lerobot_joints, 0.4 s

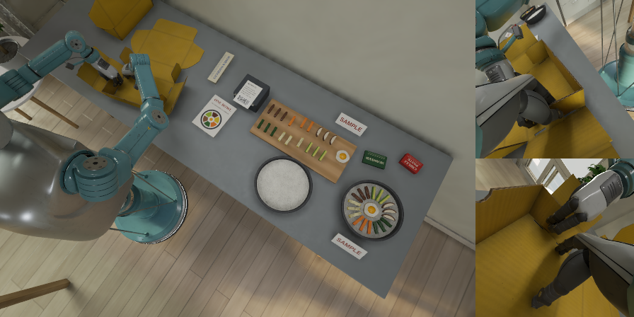R joints 55 0 -50 53 60 -61 -54, 541 47 16, 10 -1 -100, 10 99 0, 96, tips 15 -12 123, 21 106 124, 4 106 125. L joints 54 24 -51 76 75 -85 -51, 476 128 46, -14 17 -98, 0 99 17, 0, tips 13 -39 124, 17 -50 124, 3 -53 125. Torso joints 322. Base. Camera 63 -655 1066, 24 12 -96, 31 -95 -5
{"right_j1.pos": 55.2, "right_j2.pos": -0.4, "right_j3.pos": -50.1, "right_j4.pos": 53.4, "right_j5.pos": 60.5, "right_j6.pos": -61.5, "right_j7.pos": -54.4, "right_grip.pos": 100, "right_thumb_x.pos": 15.2, "right_thumb_y.pos": -12.3, "right_thumb_z.pos": 122.7, "right_index_x.pos": 20.7, "right_index_y.pos": 105.6, "right_index_z.pos": 124.0, "right_middle_x.pos": 4.4, "right_middle_y.pos": 106.4, "right_middle_z.pos": 125.0, "left_j1.pos": 54.1, "left_j2.pos": 24.5, "left_j3.pos": -50.8, "left_j4.pos": 76.2, "left_j5.pos": 75.0, "left_j6.pos": -84.8, "left_j7.pos": -50.7, "left_grip.pos": 0, "left_thumb_x.pos": 12.9, "left_thumb_y.pos": -38.8, "left_thumb_z.pos": 124.0, "left_index_x.pos": 17.0, "left_index_y.pos": -49.7, "left_index_z.pos": 123.9, "left_middle_x.pos": 3.2, "left_middle_y.pos": -53.2, "left_middle_z.pos": 125.1, "t1.pos": 322.1, "forward.pos": 0.0, "left.pos": 0.0, "turn_left.pos": 0.0}

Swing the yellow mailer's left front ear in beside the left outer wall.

{"right_j1.pos": 55.7, "right_j2.pos": -1.1, "right_j3.pos": -50.8, "right_j4.pos": 51.6, "right_j5.pos": 59.9, "right_j6.pos": -62.1, "right_j7.pos": -54.4, "right_grip.pos": 100, "right_thumb_x.pos": 15.1, "right_thumb_y.pos": -12.0, "right_thumb_z.pos": 122.9, "right_index_x.pos": 20.7, "right_index_y.pos": 105.4, "right_index_z.pos": 124.3, "right_middle_x.pos": 5.8, "right_middle_y.pos": 101.7, "right_middle_z.pos": 126.3, "left_j1.pos": 54.0, "left_j2.pos": 24.8, "left_j3.pos": -50.8, "left_j4.pos": 76.4, "left_j5.pos": 74.9, "left_j6.pos": -84.9, "left_j7.pos": -50.8, "left_grip.pos": 0, "left_thumb_x.pos": 13.0, "left_thumb_y.pos": -37.8, "left_thumb_z.pos": 124.0, "left_index_x.pos": 17.8, "left_index_y.pos": -51.1, "left_index_z.pos": 124.6, "left_middle_x.pos": 3.1, "left_middle_y.pos": -54.4, "left_middle_z.pos": 125.2, "t1.pos": 321.6, "forward.pos": 0.0, "left.pos": -0.3, "turn_left.pos": 0.0}
